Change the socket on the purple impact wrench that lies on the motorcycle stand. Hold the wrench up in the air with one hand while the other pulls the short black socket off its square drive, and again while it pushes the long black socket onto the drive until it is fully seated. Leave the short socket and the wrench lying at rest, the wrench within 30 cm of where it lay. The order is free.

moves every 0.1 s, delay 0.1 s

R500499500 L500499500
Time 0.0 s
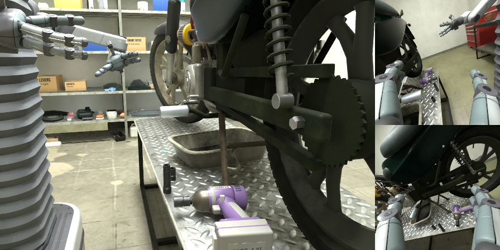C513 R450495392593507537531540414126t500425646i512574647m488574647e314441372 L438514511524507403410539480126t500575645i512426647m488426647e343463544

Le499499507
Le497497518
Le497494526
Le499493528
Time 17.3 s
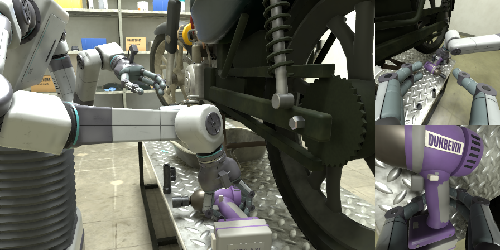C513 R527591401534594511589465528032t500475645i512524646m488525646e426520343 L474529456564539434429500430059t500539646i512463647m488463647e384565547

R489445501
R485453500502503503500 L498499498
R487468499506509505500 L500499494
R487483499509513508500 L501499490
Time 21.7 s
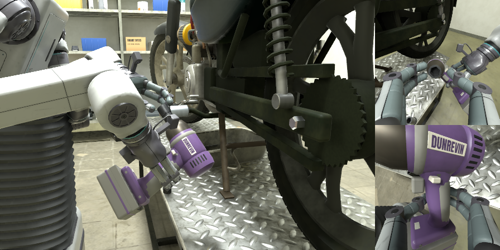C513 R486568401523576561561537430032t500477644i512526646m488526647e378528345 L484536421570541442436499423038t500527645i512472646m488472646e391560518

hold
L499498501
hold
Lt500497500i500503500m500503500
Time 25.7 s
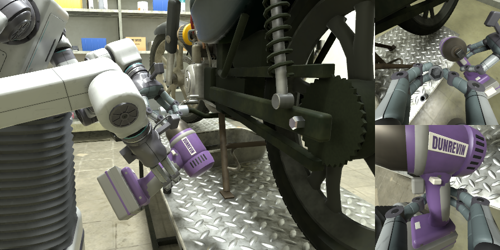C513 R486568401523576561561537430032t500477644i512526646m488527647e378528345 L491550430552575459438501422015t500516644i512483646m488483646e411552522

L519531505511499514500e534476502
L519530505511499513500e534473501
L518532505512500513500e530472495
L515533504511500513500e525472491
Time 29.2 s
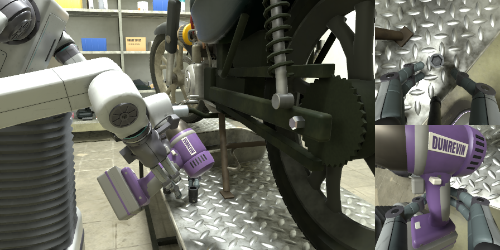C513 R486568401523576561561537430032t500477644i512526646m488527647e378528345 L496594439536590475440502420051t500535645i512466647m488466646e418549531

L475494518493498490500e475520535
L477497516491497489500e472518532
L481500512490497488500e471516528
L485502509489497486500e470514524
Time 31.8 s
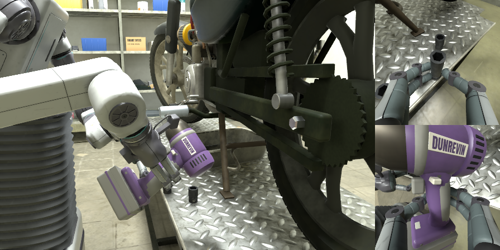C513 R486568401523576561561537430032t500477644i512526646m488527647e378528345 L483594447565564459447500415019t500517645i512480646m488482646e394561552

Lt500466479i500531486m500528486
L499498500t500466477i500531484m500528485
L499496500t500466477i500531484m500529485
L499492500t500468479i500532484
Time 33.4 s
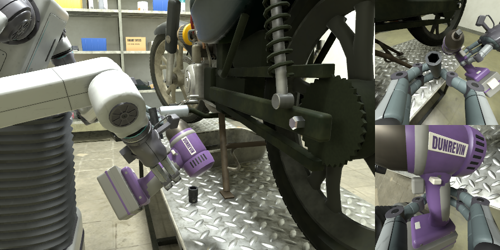C513 R486568401523576561561537430032t500477644i512526646m488527647e378528345 L476547436576537447443499418011t500512642i512483646m488485645e397560548

L491458484491502488500e502500489
L495459481491502488500e505499485
L506463478492502488500
L519472475493502489500t500469480i500533482
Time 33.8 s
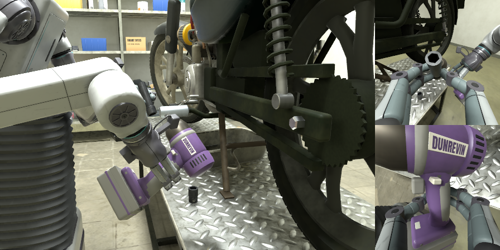C513 R486568401523576561561537430032t500477644i512526646m488527647e378528345 L474530429579517441440499420011t500512642i512483646m488485645e399560542

L522483480495502492500
L511492491
L501496500e504498500
L498497502499500500500e503499502
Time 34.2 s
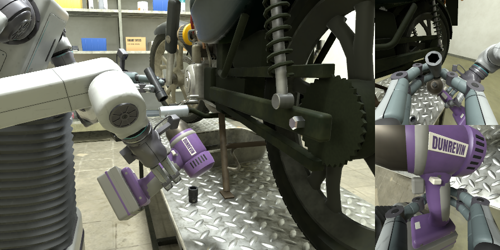C513 R486568401523576561561537430032t500477644i512526646m488527647e378528345 L481524422579507439439500421011t500512642i512483646m488485645e402559537

hold
hold
L499506501501498498500
L498514501501497496500
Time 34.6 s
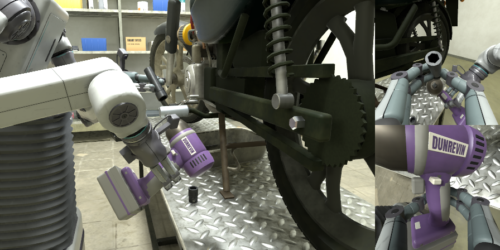C513 R486568401523576561561537430032t500477644i512526646m488527647e378528345 L481525422580506440440500420011t500512642i512483646m488485645e401559537

L497517501502497496500
L498514502501497496500
L500510500t500469481
L502508499
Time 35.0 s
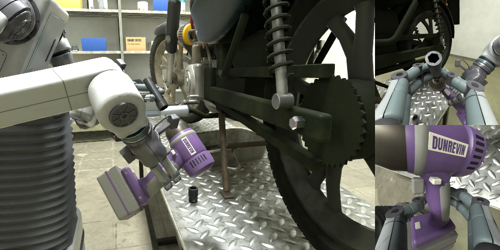C513 R486568401523576561561537430032t500477644i512526646m488527647e378528345 L481532422582503443443505418011t500512642i512483646m488485645e395562536

L502504498e494502493
L502503498501500500500e491502491
L502501499502501499500
L502501499502503498500
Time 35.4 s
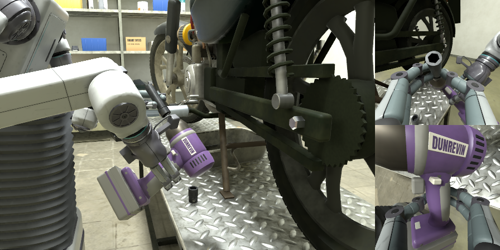C513 R486568401523576561561537430032t500477644i512526646m488527647e378528345 L482534421582503443443505418011t500512642i512483646m488486645e393562534

L502502500503504497500
L502501500503505497500
L501499500i500534481m500529484
hold
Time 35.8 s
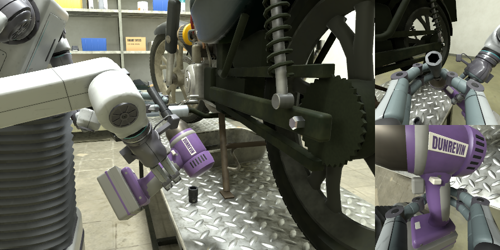C513 R486568401523576561561537430032t500477644i512526646m488527647e378528345 L484535421579503438438511422011t500512642i512483646m488486645e396561537

hold
hold
L501501499501500501500
L503503497501500502500
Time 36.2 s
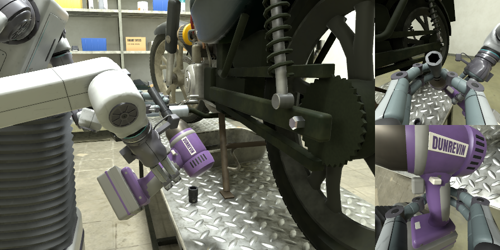C513 R486568401523576561561537430032t500477644i512526646m488527647e378528345 L484536420578504438438511422011t500512642i512483646m488486645e396561537

L505503496502501504500
L506504496502502505500
L507505496503502507500t500470482
L507507495503502507500
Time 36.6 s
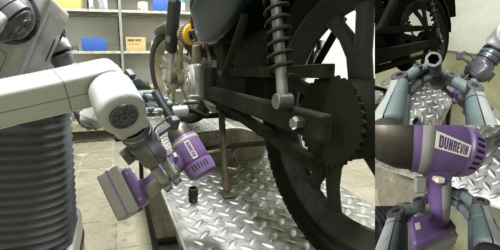C513 R486569401523576561560538430031t500481644i512530648m488529648e378528345 L487538419577511437436508424011t500512642i512483646m488486645e401559536

L506508495503502507500
L505509495503502507500
L505510495503502507500
L504510495502502506500e514493500
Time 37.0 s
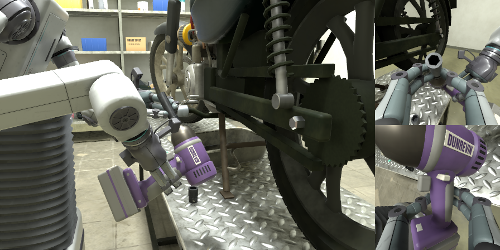C513 R486570400522577560559539429031t500484643i512533648m488532648e378528345 L489539417574518436434506425011t500512642i512483645m488486645e406557536

Lt500468479i500531485m500528485
hold
Rt500529481i500457482 L499508498501501502500
hold
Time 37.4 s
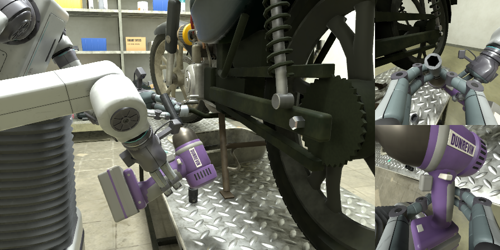C513 R486570400522577560558540429031t500485642i512534649m488533648e378528345 L490539417573520435433505426010t500511642i512483646m488485645e408556537

hold
L500507498503500504500
L500507498505500506500
L500506498506500507500
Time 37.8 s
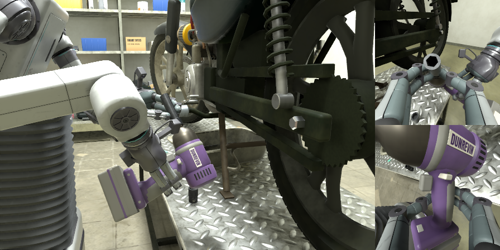C513 R486570400522577560558539429031t500485642i512534649m488533648e378528345 L490539417573524436433506426010t500511642i512482646m488485645e410554537

L499507498506500507500
hold
L498507498502501503500
hold
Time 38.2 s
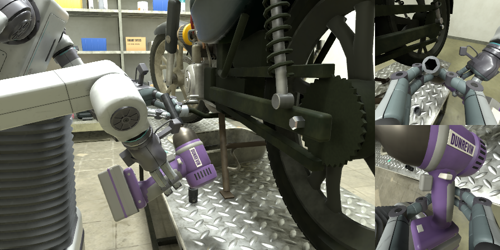C513 R486570400521577560558539429031t500485642i512534649m488533648e378528345 L490539417572531438433506426009t500510641i512482646m488485645e413553536

L499507498
hold
L500509496
L502510496
L502511495
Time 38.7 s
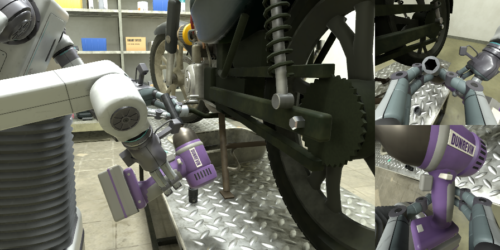C513 R486570400521577560558539429031t500485642i512534649m488533648e378528345 L491540417572531438433506426009t500510641i512482646m488485645e413553535

L501511496
L500511496
hold
hold
hold
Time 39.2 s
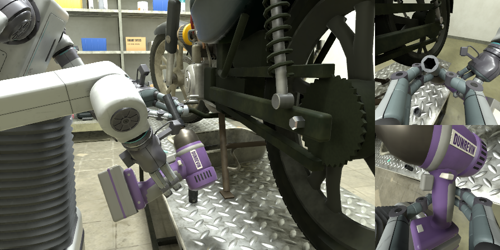C513 R486570400521577560557540429031t500486642i512535649m488534648e378528345 L491540416572531438433507426009t500510641i512482647m488485645e413553535

L498506499501500500500
L496502500501499499500e501500500
L495498501500499498500
L496496502500499498500
L497495503500499498500
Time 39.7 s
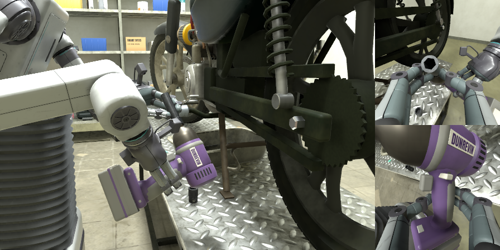C513 R486569401522577560559539429031t500485642i512534649m488533648e378528345 L490538417574529440435509424009t500510641i512482647m488485645e413553535

L496493503500499498500
L496491504
L496490504499500499500
hold
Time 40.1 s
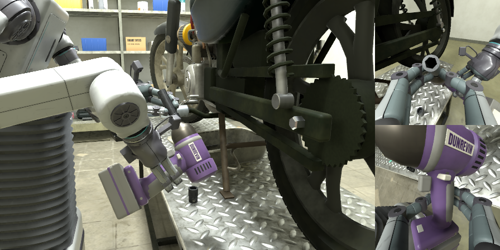C513 R487568401523576561560538430031t500483642i512532648m488531648e378528345 L488536418576527441436511424009t500510641i512482647m488485645e412554536

hold
Rt500532481i500461484m500461484
hold
L499494502
L495494502
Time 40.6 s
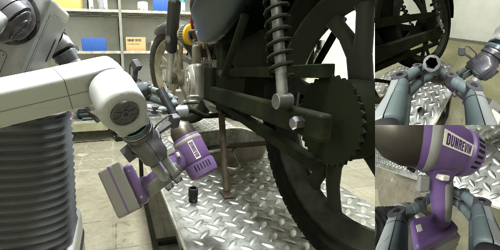C513 R487568401523576561560538430031t500483642i512531648m488531648e378528345 L488536418576527441436511424009t500510641i512482647m488485645e412554536

L492494502
L493494502
Le503498502
Rt500533479i500462485
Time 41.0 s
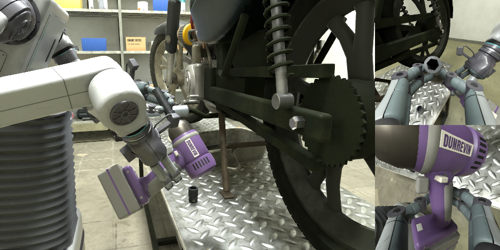C513 R486568402523576561561538430031t500482643i512531647m488531648e378528345 L486536418576527441436511424009t500511642i512482646m488485646e411554536

hold
Lt500476486i500525489m500522490
Lt500491496i500509497m500508497
Lt500501500i500499500m500499500
Li500499500m500498500
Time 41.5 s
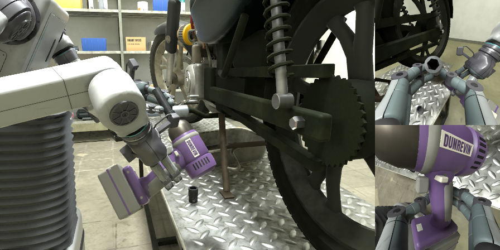C513 R486568401523576561561537430031t500482643i512531647m488531648e378528345 L486536418576527441436511424011t500512642i512482647m488486646e411554536

L499496502t500500499i500498500m500497500
Lt500500499i500498500m500497500
Lt500505500i500495500m500493500
R498493500500500500500 Lt500515502i500490500m500488501
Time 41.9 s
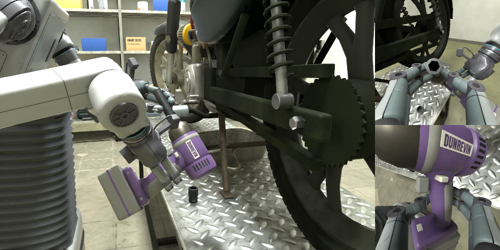C513 R486568401523576561561538430031t500482643i512531648m488531648e378528345 L486535419576526440436511424017t500515642i512480647m488483646e411554536

Lt500519503m500489501
Rt500532481i500460484m500460483 Lt500512502
Lt500504501
Lm500498500
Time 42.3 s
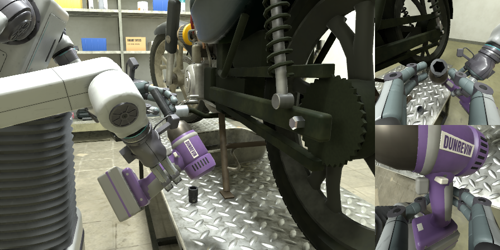C513 R486568401523576561561538430031t500482643i512531647m488531648e378528345 L486535419576526440436511424044t500532645i512471647m488472647e411554536

L496498502
L486494511
L476490520e491505517
L472488527e490505523
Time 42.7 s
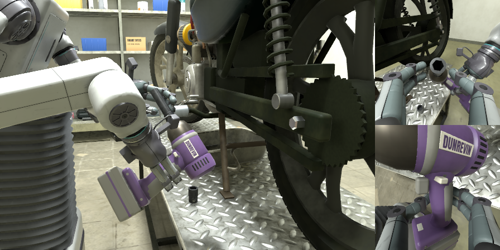C513 R486568401523576561561538430031t500482643i512531647m488531648e378528345 L481533423576526440436511424044t500531645i512470647m488470647e409555540

L472490530e489504526
R499494499 L474491531e487504526
L475491531e487503527
L475491532e486502527
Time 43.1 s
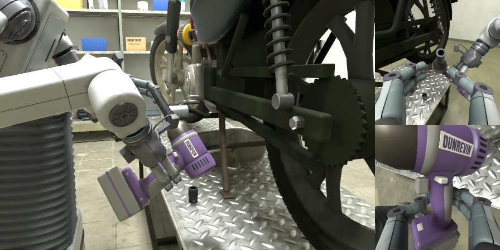C513 R486568401523576561561538430031t500482643i512531647m488531648e378528345 L472530433576526440436511424044t500531645i512470647m488470647e403557551

L477492530e486501526
L485494519
hold
hold
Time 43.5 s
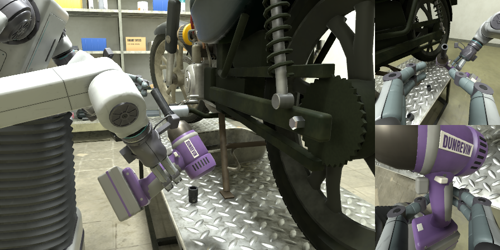C513 R486568401523576561561538430031t500482643i512530647m488531648e378528345 L464528443576526440436511424044t500531645i512470647m488470647e399558558

L499498500
R499494500499499499500
R505495500495495497500
R511497499491490494500
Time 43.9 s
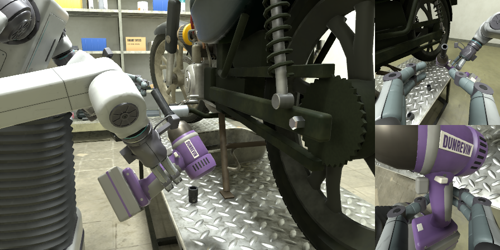C513 R487569401523577559563535431031t500482643i512530647m488531648e379527344 L464528443576526440436511424044t500531645i512470647m488470647e399558558

R515498499488488492500
R514499499488487492500
R514499500488487492500
R514499499488488492500
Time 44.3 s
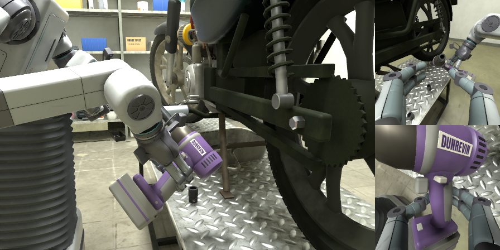C513 R493571401522583551577517438031t500481643i512530647m488530648e389523340 L465528443576527440436511424044t500531645i512470647m488470647e399558558

R514499500488488492500
R514498499488488492500
R514498499488487492500t500535479
R514498500488487492500
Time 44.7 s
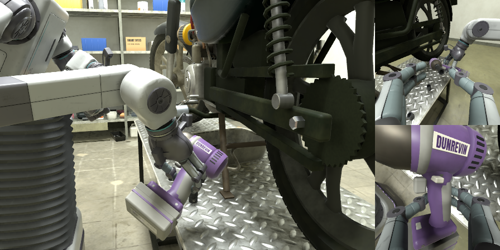C513 R500574401525588540588498452032t500479644i512528647m488528647e398518337 L464528443576527440436511424044t500531645i512470647m488470647e399558558

R514498500488488492500
R513498500488488492500
R513498499489488492500
R514498500488487492500
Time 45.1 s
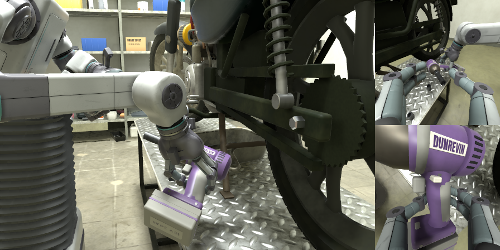C513 R506576401529591530593479471032t500478644i512526647m488527647e407512334 L464528443576527440436511424044t500531645i512470647m488470647e399558558

R514498500488487492500
R513498500488488493500
R512499500488488493500
R511499499488488492500
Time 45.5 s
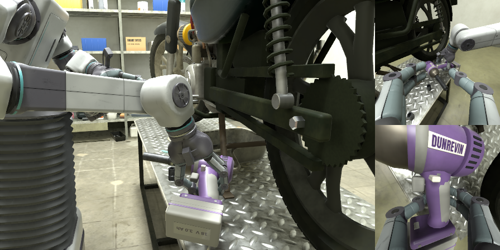C513 R514579401537591518593463496032t500476645i512525647m488526647e416504333 L464528443576527440436511424044t500531645i512470647m488470647e399558558

R509499499489488492500
R509500499488487493500t500540477m500466485
R509501501489488493500
R510503501490490494500
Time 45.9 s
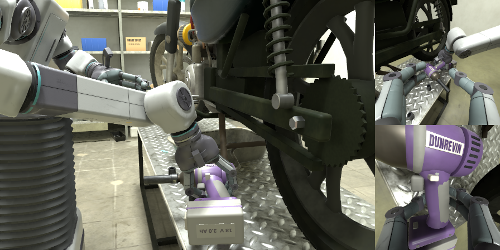C513 R519582400546588511586453519032t500475645i512524647m488525646e420506335 L464528443576527440436511424044t500531645i512470647m488470647e399558558

R512511501494494497500
R513517501
R509517502
R505511502500500501500
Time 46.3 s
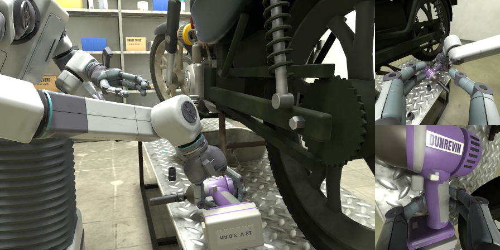C513 R524590401548587509584452526032t500475645i512524647m488525646e420518340 L464528443576527440436511424044t500531645i512470647m488470647e399558558

R502506502
R500503501
R499502501
hold
